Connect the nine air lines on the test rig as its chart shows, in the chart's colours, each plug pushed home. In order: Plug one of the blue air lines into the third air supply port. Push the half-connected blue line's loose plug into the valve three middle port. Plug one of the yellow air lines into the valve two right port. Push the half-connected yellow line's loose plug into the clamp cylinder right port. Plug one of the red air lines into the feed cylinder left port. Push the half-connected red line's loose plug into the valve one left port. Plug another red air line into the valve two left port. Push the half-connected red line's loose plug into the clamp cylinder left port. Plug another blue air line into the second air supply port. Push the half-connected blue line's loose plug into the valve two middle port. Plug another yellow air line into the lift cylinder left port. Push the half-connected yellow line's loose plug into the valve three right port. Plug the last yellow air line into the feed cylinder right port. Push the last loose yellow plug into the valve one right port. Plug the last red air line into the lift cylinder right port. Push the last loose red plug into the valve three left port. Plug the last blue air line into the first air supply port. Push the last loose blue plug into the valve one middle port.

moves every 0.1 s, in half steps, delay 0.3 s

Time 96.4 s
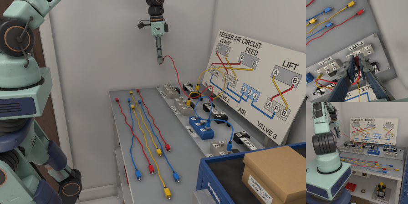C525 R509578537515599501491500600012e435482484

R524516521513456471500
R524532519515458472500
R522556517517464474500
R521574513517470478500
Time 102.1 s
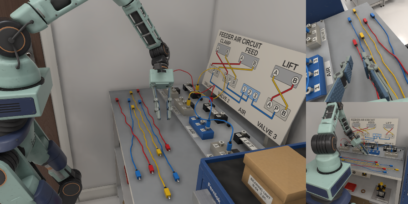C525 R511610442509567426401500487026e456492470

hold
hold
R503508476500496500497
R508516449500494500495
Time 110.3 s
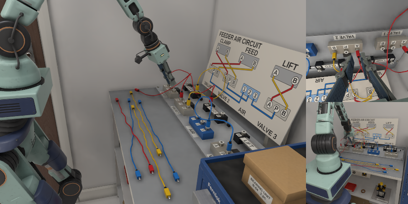C525 R519589495542589520455501589020e435463456

R470504553492550531504
R473514553494548532500
R474520551498546532500
R474528551502544532500
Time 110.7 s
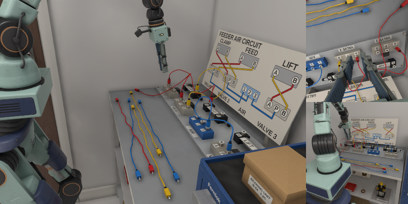C525 R511577501518598505478499598023e431464464

R476532549506542535500
R476538548510540537500
R479546544514538538500
R479552544518536538500
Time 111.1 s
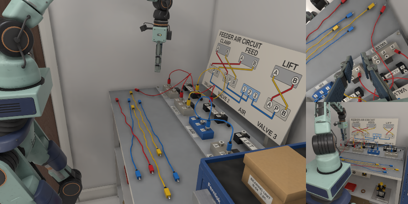C525 R505582512494600500514500599025e438476474

R479556544520534539500
R477562542524532539500
R477566540526530537500
R479566538528528536500
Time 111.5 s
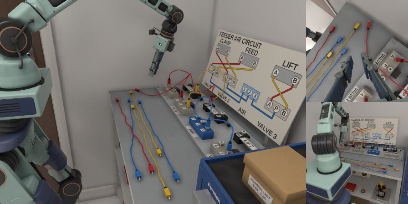C525 R500591522468594514542501591025e451491475

R479566538528528534500
R485552528525522525500
R488538519518516516500
R495518509511508507500
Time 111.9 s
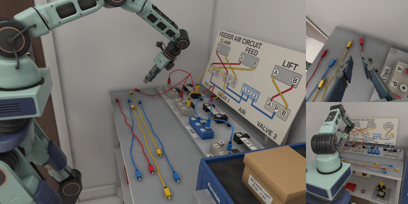C525 R495605531449576539561501579025e463507471

R500506504504504502500
hold
hold
R482510518
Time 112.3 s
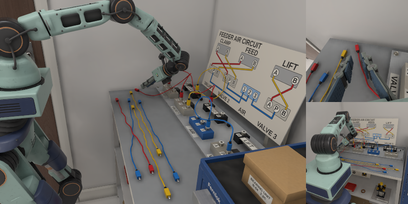C525 R492614536444562555570500571025e469517466

R461518538500502498496
R450526548
R454528547500502500500
R463534538
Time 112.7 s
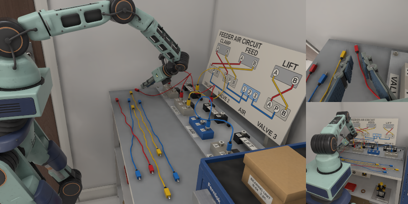C525 R491615537445562555571500571025e469517467

R477532523
R489520511
hold
hold
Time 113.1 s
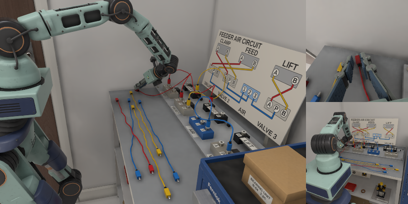C525 R482620547445562556571500570021e466518472

R500500500500500500480
hold
hold
hold
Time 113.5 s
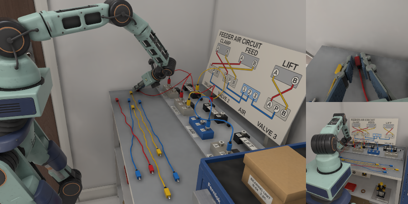C525 R480624549445562556572500570021e466520473

hold
hold
hold
hold
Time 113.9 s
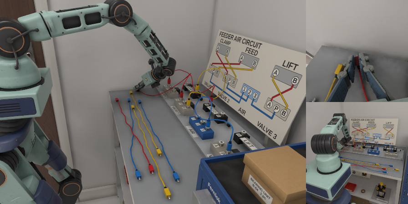C525 R480624549445562556572500570012e466520473

R502472500498500498500
R508440501497496496500
R526418503489482489500
R544414505480470480500
R553416508477464473500
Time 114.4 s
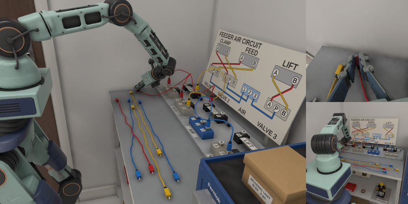C525 R480622549446563556572500570012e465518473

R555420509479464469500
R543444507485470476500
R530466504490480483500
R526474503493484487500
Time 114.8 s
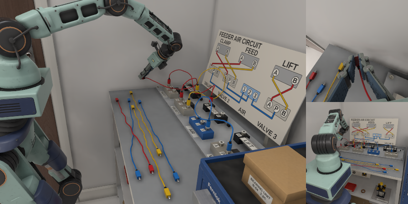C525 R488603550447576538557500582012e460512478

R522474503495486487500
R512486497497490492500e508558503
Re506534501
R500500498
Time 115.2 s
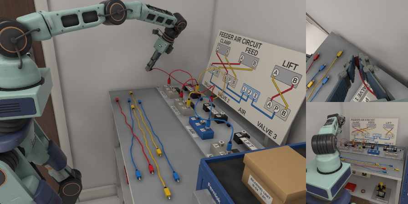C525 R496593551454586522543500590012e459523483

R500500500500500500500
hold
hold
R502494496495498491500
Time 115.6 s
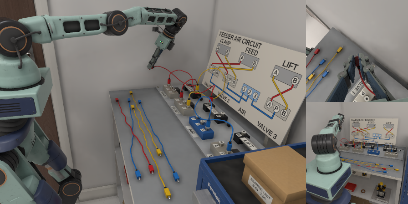C525 R498590551457588518538500593012e460531483

R501486488492494483500
R502478482493492477500
R513472473488486464500
R524466471485480454500e424394525
R531464478488474452500
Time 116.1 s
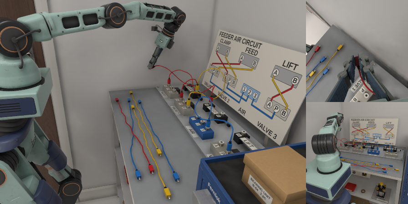C525 R498589550461591514535500594012e457520484

R544468485490468452500
R559480495491462455500
R566486504495460459500
R575490513500456464500
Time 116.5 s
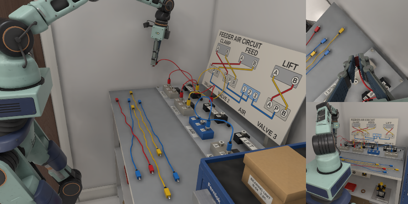C525 R503582544489599503522499598012e443497488

R584494518504452466500
R590500523506452468500
R592502523510450469500
R588512523514452469500
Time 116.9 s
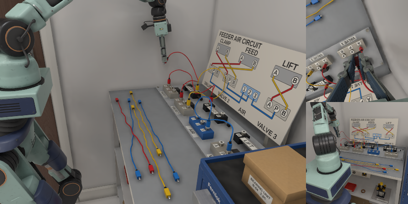C525 R517578545520598501491501600012e437491490

R582530518515456472500
R565558512515466474500
R550576506517476476500
R528572503514486482500
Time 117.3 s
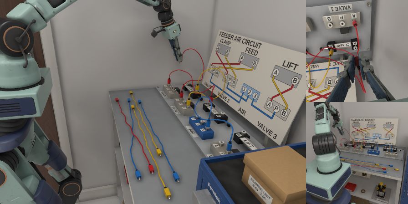C525 R536579549538591517456502590012e442492486

R514556500509494489500
R506532499505498495500
hold
hold
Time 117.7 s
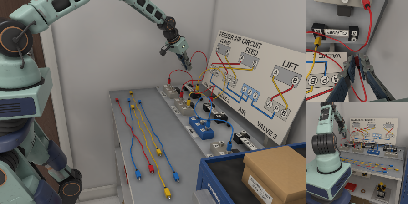C525 R548593551548581535439502579012e450496481

hold
R511496511
R522492519502500502500
R526498521
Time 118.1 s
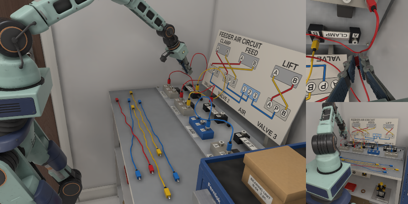C525 R548597550550579537438502579012e452498480

R524508517
R517526512
R507542505
R502550500
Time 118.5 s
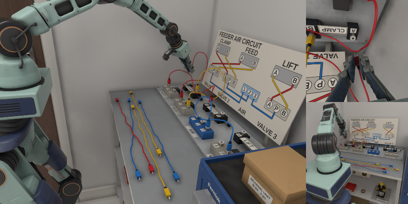C525 R552596554549579537438501579012e454503481

R498546498
R485528488
R472508479
R470496478
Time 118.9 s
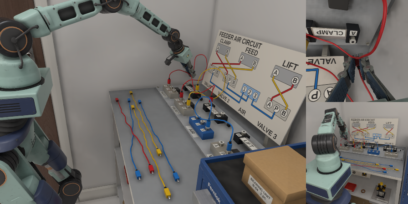C525 R554604555549579537438501579012e456511483

R478500483
R489502493
hold
hold
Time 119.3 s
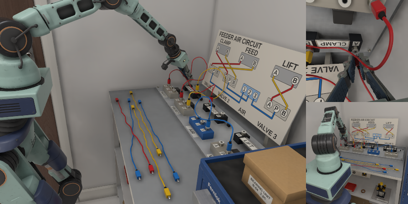C525 R550607552549578538438501579012e455506482

hold
hold
R500504498
R500514498
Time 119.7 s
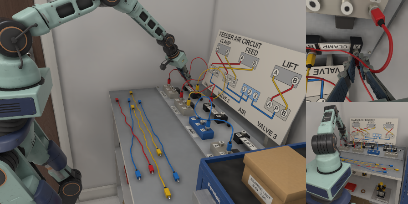C525 R548608551549579537438501579012e454504481

R500522500
R500532500
R500540500
R500538500
R500532500
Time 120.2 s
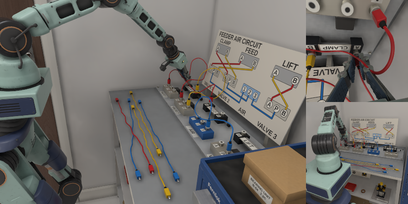C525 R548609551550578538438501579012e455505481

R500512500
R500500500
R500498500
hold
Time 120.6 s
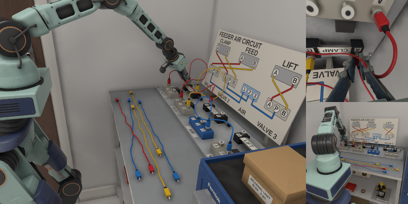C525 R548611551550577538438501579012e455507482

hold
R500498500500500500510
R500498500500500500508
hold
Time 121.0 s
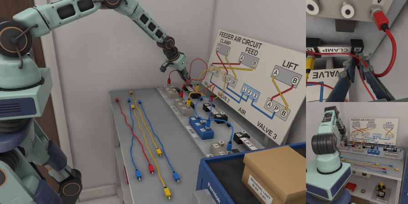C525 R548610551549579537438501579012e455506482

hold
hold
hold
R483476488498500502500
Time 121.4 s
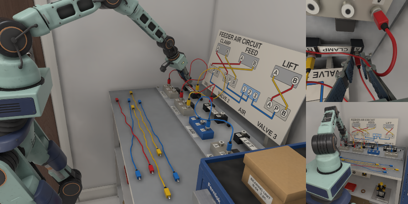C525 R548610551549579537438501579020e455506481

R469448476497498506500
R460416467493494509500
R456402461488490515500
R459392459483486520500
R464392447479480526500
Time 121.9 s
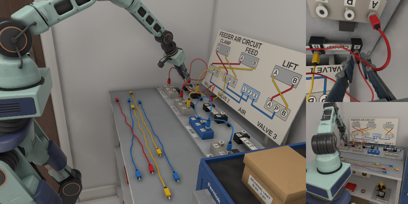C525 R544602547546581537437501578020e453499479

R472420418475476527500e500460454
R477456386475474523503e508470451
R481482373478472519500
R484494367478472517504
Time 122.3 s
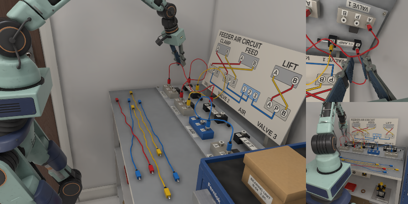C525 R535580536530591530428501570020e449483470

R484502367476472517500
R484504365474472517500
R484508367474472515500
R484512367472472513500
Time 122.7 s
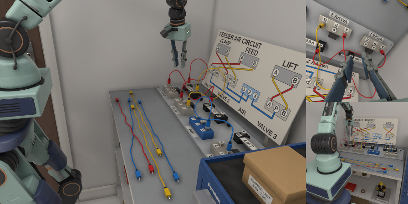C525 R531576508512598517415501553024e450476458

R483520369468472512500
R483526373467474510500
R483534375465474510500
R483538375463474508500
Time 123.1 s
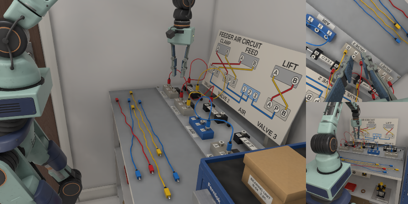C525 R528578483501600502407500537024e452474450

R484544383463476506500
R484550383461476505500
R484556385459476503500
R483558391462476501500e505524539
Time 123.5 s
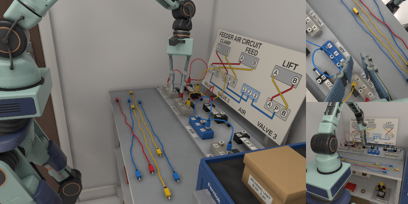C525 R523586453496596473401501515024e453474449

R481560391460476499500
R483558393460476495500
R483558393463476493500
R482554399464478494500
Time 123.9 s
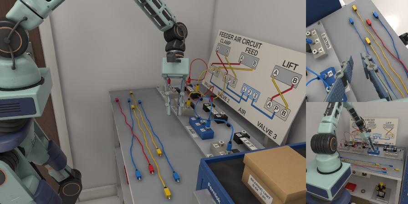C525 R519598428501585447400500497024e455478454

R484546417470482494500
R489532442478486495500
R495516471488492497500
hold
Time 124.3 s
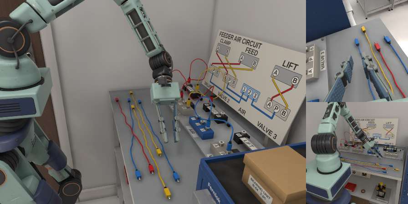C525 R515610405514567427402500480024e457489466

hold
hold
R507508475
R512518447500500500496
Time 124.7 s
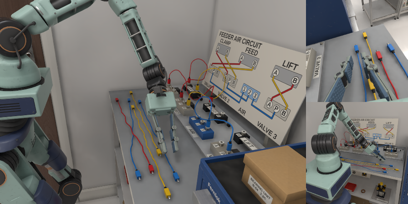C525 R514613400519561423403500476024e457497473

R516526433500498500500
R516528433
R512532447
R508534469
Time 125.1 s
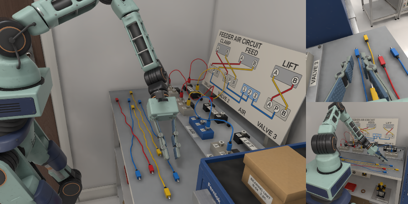C525 R516616392519561423403500476020e459499471

R504522486
hold
hold
R500500500500498500480
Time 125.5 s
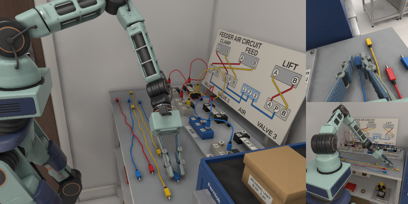C525 R518623383519561423403499475020e465507468

hold
R500500500
hold
hold
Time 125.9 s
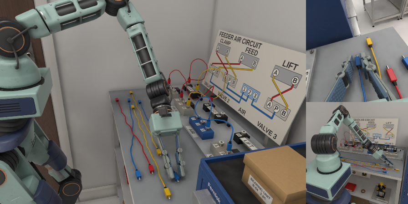C525 R518623382520561423403500474018e465508469

hold
hold
hold
R502470502502502500500
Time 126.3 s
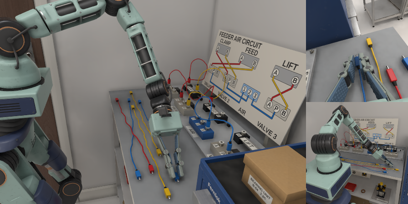C525 R518623382520561423403500474012e465508469

R503442506506506501500
R508430515516520502500
R517428526526534505500
R522430533534542506500
R522438535538544503500
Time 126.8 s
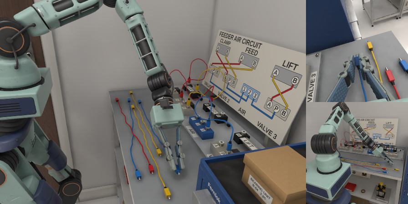C525 R519615384518564425403500478012e464501466

R522442537538542499500
R522444539539542495500
R520446537537544492500
R520448537535544490500
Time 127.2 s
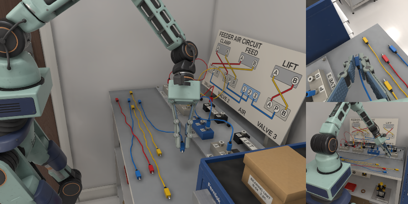C525 R523600391496581441400501508012e463484443

R521452541536544486500
R521454545534544484500
R520460549532544482500
R520466551531542478500
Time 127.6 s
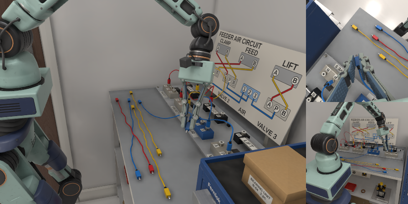C525 R528588399487594468408501540012e461479430

R522472555529542475500
R521476561527542473500
R524486565526542471500
R524492569522540470500
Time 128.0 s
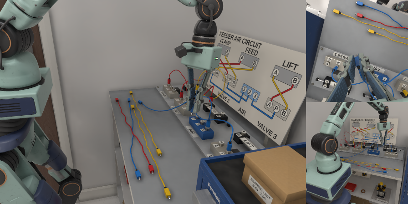C525 R532580410497600494426501567012e457473423

R525498576518540468500
R527506578516540466500
R529520578514540463500
R526534568510536465500
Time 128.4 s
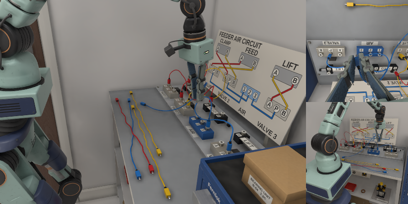C525 R538577424520598510451501587012e449466423

R522560555508530467500
R516576538504522470500
R511574524503514476500
R507558511502508484500
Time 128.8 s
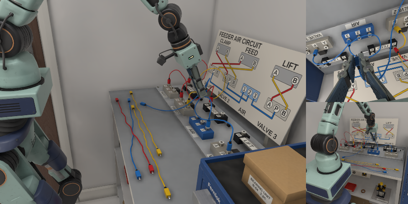C525 R543581439545589510476501597012e444463430

R502532502
hold
hold
hold
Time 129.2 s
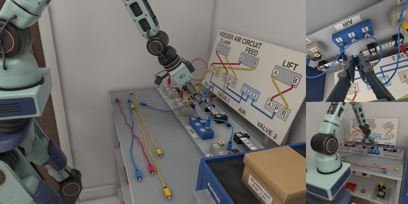C525 R546597445561579505489502599012e452469432

R500502500
R502504500
R508516501
R514532502
R514538502
